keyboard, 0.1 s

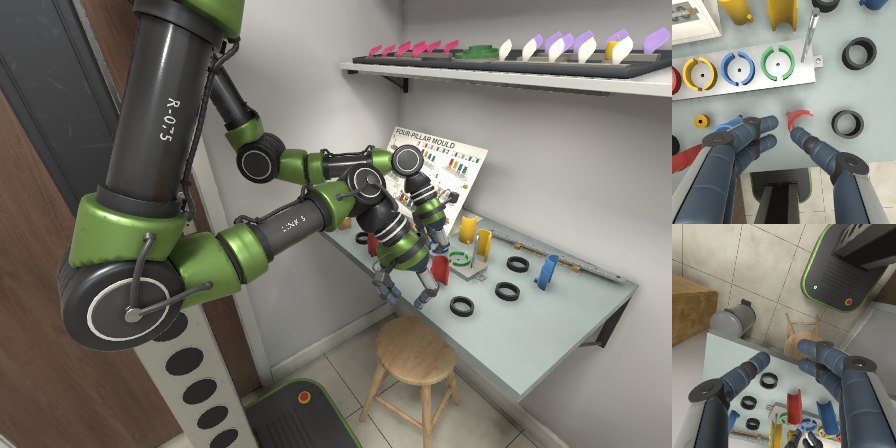R 100 448 452, 10 99 3, -86 7 51, 30, tips 0 -24 145, 12 23 147, -12 23 147. L 220 499 692, 23 96 17, 35 8 -93, 13, tips 0 16 146, 12 -15 147, -12 -15 147. Base. Camera 1484, -4 52 85, 100 8 0

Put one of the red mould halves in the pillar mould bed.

L> d2 f9 s2
